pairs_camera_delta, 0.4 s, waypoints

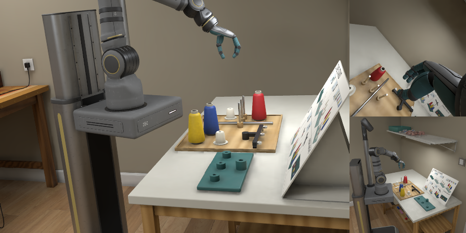R 198 -224 1549, 14 96 25, 96 -7 -26, 27, tips 13 18 105, 20 58 106, 5 59 105. Base. Camera 1246, -9 -96 -26

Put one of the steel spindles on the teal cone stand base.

position x=+30 y=+103 z=-2 rotation rx=-0.5 ry=-4.3 rz=-2.0 grip=-18 thumb thumb_x=+1 thumb_y=+9 thumb_z=-1 index index_x=+0 index_y=-4 index_z=-1 middle middle_x=+0 middle_y=-4 middle_z=-1
